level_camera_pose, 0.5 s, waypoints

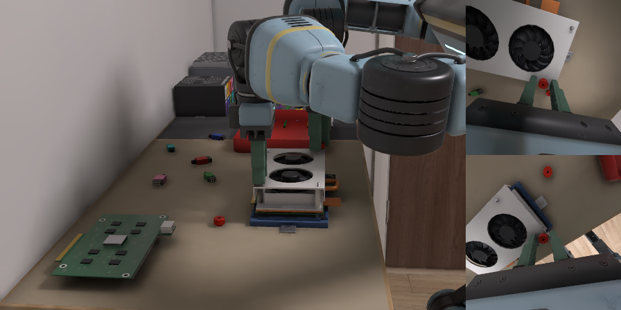R 148 329 1077, -1 100 1, 54 0 84, 26. L 31 329 922, 0 100 0, -12 0 -99, 26. Base. Camera 409, -1 31 95, 100 4 0
R537582519499600501554500584026 L508582481500600500488500401026 B500500500

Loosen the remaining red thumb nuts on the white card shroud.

R537582519500600501599500489026 L508582481500600500406500466026
